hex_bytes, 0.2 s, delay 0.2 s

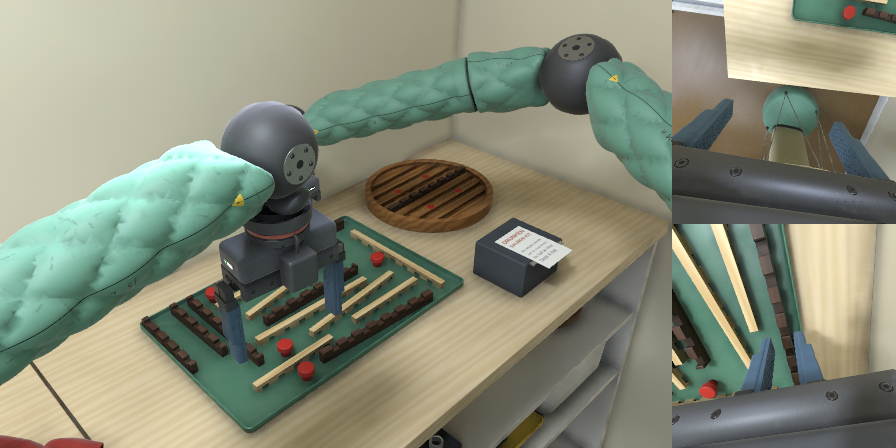R -106 703 1091, 0 100 0, -68 0 73, 23. L -70 472 537, 0 100 0, 81 0 59, 110. Camera 769, -2 54 84, 100 4 0

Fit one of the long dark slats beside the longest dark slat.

7EE7F98B9800800800C968007FF800800800800000
